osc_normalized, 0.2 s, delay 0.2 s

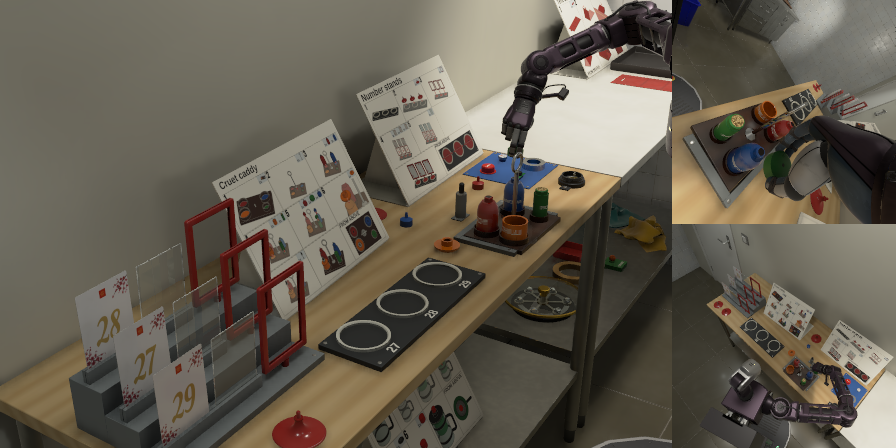R 428 -253 159, 18 -1 -98, 9 100 0, 30, tips 12 16 104, 20 58 105, 6 60 106, -9 35 47, -18 35 43. Base. Camera 296 1788 926, 25 -87 -43, -96 -26 -2

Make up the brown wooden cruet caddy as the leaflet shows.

[-0.122, 0.124, -0.114, -0.002, -0.005, 0.129, 0.62, 0.000, 0.000, 0.000, 0.000, 0.000, 0.000, 0.000, 0.000, 0.000, 0.000, 0.000, 0.000, 0.000, 0.000, 0.000, 0.000, 0.000, 0.000]
